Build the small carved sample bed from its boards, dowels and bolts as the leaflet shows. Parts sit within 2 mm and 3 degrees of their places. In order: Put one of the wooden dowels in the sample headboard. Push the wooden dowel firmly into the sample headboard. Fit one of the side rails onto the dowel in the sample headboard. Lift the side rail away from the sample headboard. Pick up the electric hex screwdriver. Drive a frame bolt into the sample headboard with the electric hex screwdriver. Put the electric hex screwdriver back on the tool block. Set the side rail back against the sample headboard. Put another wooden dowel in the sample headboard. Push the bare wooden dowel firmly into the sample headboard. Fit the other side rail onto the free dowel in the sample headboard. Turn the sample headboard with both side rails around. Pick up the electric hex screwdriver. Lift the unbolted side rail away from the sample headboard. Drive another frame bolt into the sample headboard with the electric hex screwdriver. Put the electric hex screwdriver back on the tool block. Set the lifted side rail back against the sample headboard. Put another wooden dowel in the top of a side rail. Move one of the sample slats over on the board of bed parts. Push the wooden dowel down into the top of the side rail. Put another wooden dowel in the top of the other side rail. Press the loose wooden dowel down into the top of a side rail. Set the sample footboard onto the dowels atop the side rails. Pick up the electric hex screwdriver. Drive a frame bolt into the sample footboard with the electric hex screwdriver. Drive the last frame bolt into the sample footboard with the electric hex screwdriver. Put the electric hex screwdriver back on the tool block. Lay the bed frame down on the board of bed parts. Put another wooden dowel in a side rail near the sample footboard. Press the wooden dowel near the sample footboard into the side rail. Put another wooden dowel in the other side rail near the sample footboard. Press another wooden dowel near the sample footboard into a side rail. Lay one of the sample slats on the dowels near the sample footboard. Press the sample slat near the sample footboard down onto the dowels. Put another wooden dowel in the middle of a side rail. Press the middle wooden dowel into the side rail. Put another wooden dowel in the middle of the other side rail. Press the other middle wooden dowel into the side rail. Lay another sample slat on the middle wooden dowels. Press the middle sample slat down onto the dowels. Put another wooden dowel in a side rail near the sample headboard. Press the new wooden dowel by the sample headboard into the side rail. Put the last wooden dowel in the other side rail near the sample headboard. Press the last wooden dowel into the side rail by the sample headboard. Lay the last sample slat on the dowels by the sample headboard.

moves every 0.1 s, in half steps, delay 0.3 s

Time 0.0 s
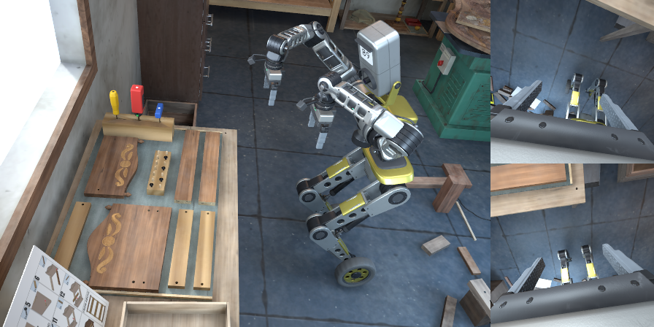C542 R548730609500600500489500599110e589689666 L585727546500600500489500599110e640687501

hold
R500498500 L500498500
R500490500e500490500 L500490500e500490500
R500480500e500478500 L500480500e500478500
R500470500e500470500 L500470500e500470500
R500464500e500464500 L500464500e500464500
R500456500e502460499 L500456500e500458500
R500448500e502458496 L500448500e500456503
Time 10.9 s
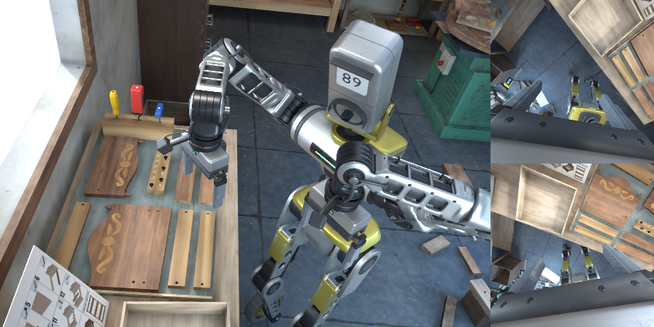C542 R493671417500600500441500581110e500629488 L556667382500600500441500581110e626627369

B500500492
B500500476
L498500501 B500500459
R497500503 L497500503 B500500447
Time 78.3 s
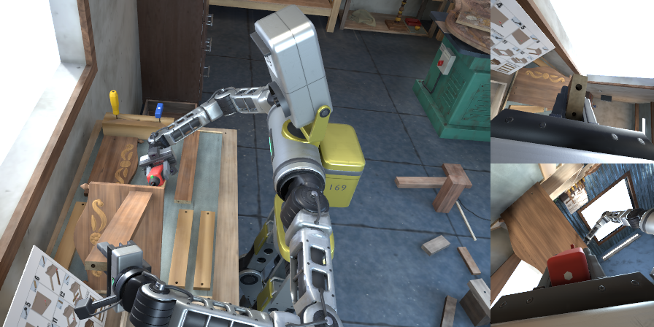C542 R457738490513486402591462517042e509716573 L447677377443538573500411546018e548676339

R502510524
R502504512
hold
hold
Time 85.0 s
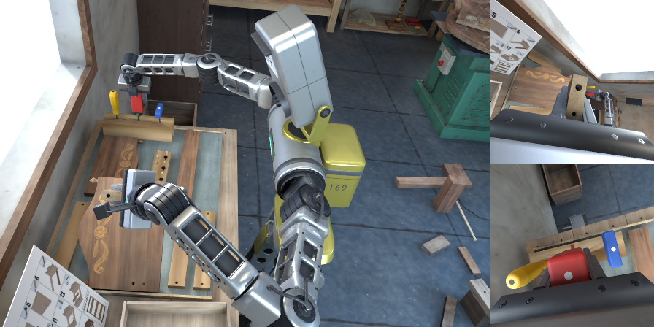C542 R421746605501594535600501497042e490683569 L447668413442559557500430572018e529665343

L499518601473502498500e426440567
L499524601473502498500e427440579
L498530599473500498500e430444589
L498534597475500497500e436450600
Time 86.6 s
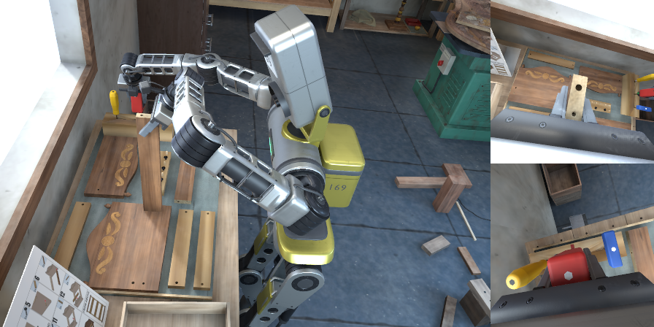C542 R421746605501594535600500497042e490683569 L447694493442582501500499600018e489638422

L502500506
L503500503
hold
hold
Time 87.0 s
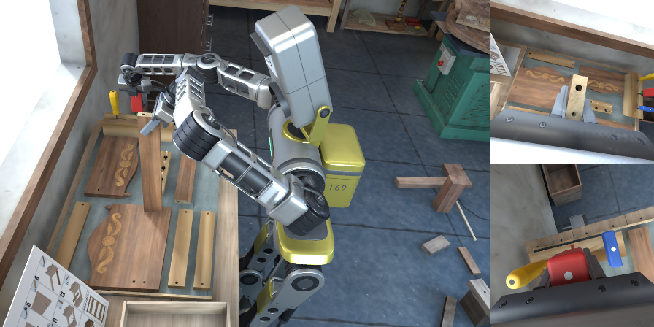C542 R421746604501593536600500497042e490683569 L447695495442582500499500600018e489639425

hold
R500502500500500500522 L503502503502502499524
hold
L501502502
R500500500
R499496498 L502498499
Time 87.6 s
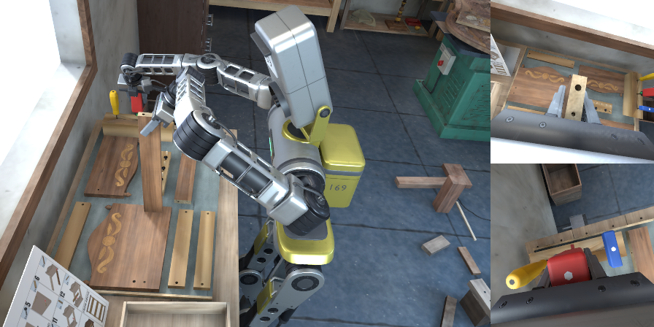C542 R421746605501593535600500497064e490683568 L447695496442582500500499600042e489639425

R501484494 L510486500
R500466487 L522470498
R501438479 L538448493502496499500
R500418472500502500500 L549430484504488499500
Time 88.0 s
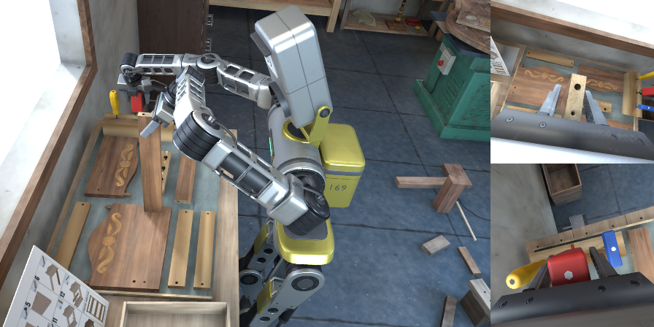C542 R421745604501593536600500497064e490682569 L448694496443582501500499600042e490638424

R504422463500510500500 L551428462510468500500
R511440456502518499500 L546436435514448499500
R519478441502532499500 L536452407522426498500
R527514425502546496500 L531464388527410499500e531466439
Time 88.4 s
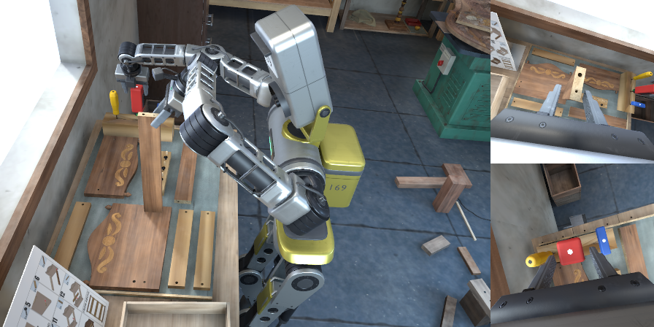C542 R422729598502593536600501494064e492674571 L458680491443582498488495599042e495631421

R532544412502556496500 L527470381530402499500e533470432
R535560406503562497500 L528470378530400499500e532478428
R538566403503564497500 L530468378529398497500e534484424
R535566400500564497500 L530466381532398498500e539488420
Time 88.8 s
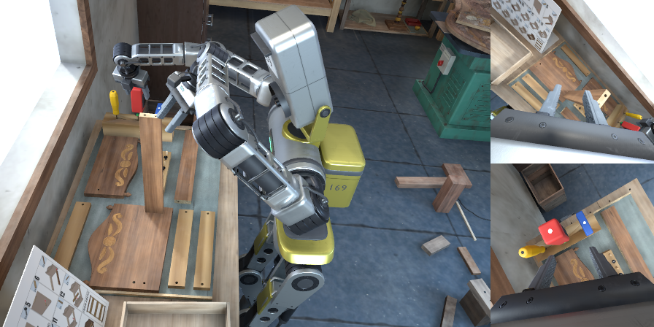C542 R428732579517593534590499457064e491674569 L466670465453586478426476563042e502623408

R535566400500564497500 L531466383532398498500e543494417
R535566400502566496500 L531468383530400499500e546502414
R534564398503566497500 L531480385530400499500e550512412
R534564401503564497500 L531494388532398498500e551522410
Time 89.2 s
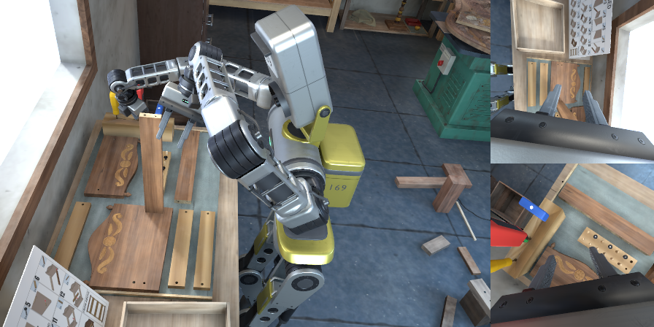C542 R435745560532592525564498423064e487682564 L473663442472592471405470497042e510620390

R529560408503560497500 L529510389530400496500e553534406
R526552418502552499500 L527524393529402497500e556546407
R520538438500540500500 L526528402527408499500e558556415
R513526462502526499500 L522526413524418498500e554560426
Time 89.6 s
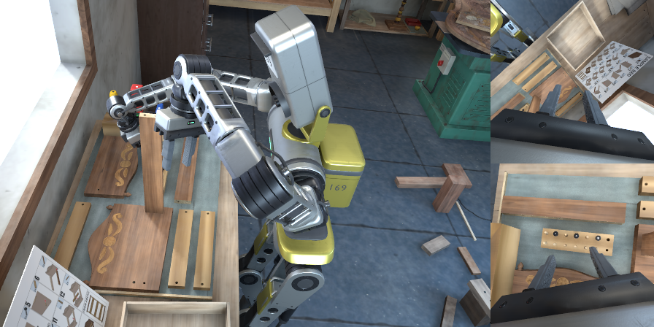C542 R443760538542590509521500402064e485691558 L479661417493598481436481426042e522625369

R505512481499512498500 L516520436517440499500
L509514460510460500500
R500500503500500500500 L503506482504480499500
R500500503
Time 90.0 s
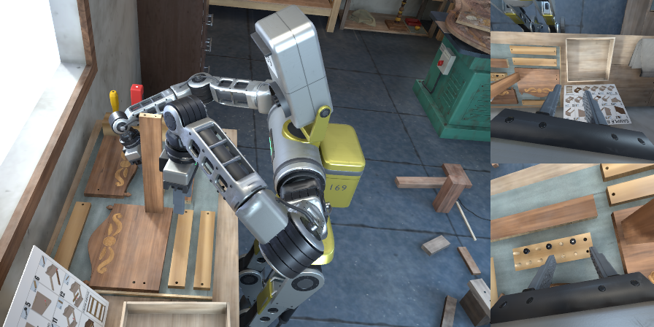C542 R446766528544590500499500400064e485695556 L484667398500600499490499400042e533638353

hold
hold
L500500500
hold
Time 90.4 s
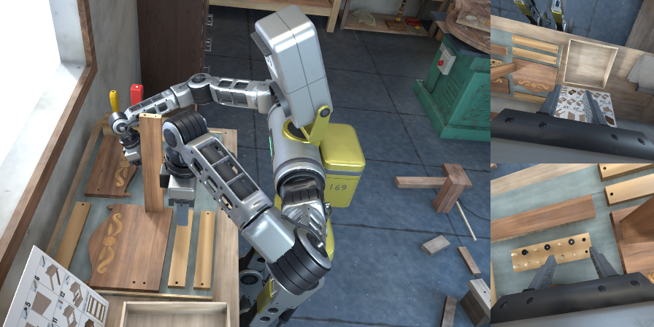C542 R446766528544590500499500400064e485695556 L485668396501600501499501400042e535640351

hold
R498502501
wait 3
R503512500500500500460
R503528500500500500460
R500538500500500500460
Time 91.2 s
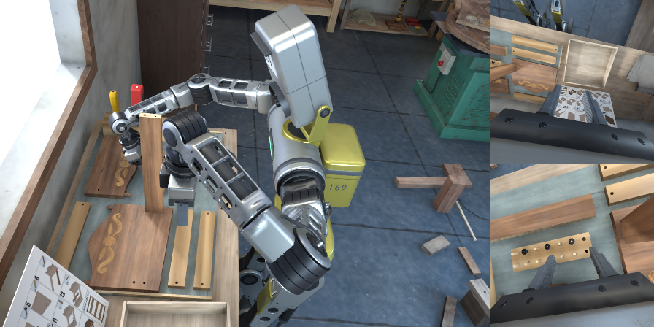C542 R445766528544590500500500400064e485695556 L485668396501600501499501400042e535640351

R500540500500500500486
R500534500
R500520500
R500510500
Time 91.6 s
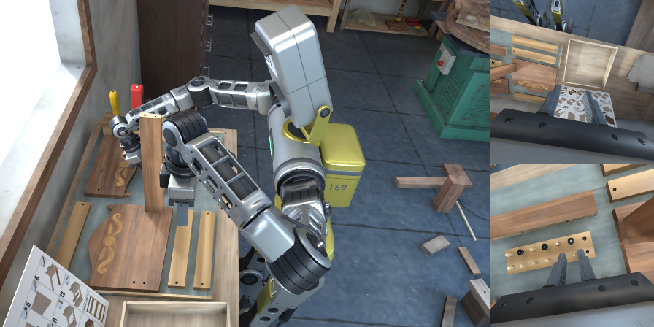C542 R446772529544590500499500400017e484699553 L485668396501600501499501400042e535640351

hold
hold
hold
R500498500500500500483
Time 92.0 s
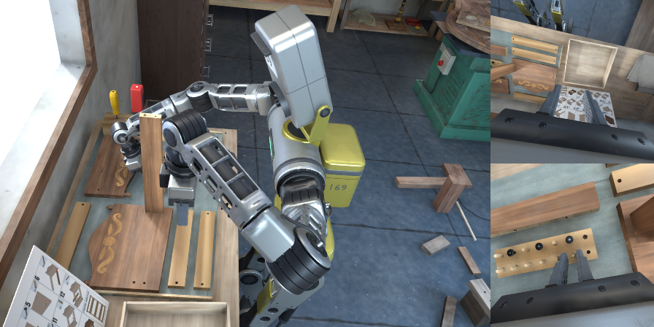C542 R446776529544590500499500400017e484700552 L485668396501600501499501400042e535640351

hold
hold
hold
hold
hold
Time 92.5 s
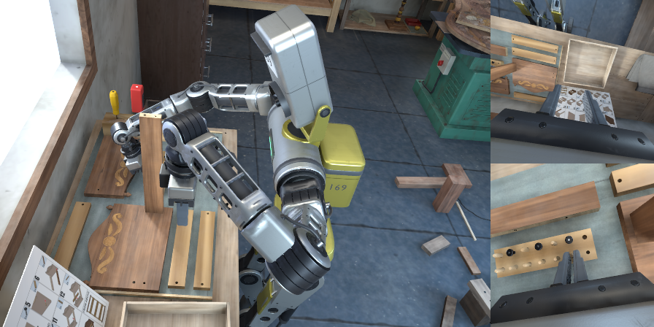C542 R446776529544590500500500400006e484700552 L485668396501600501499501400042e535640351

hold
hold
hold
hold
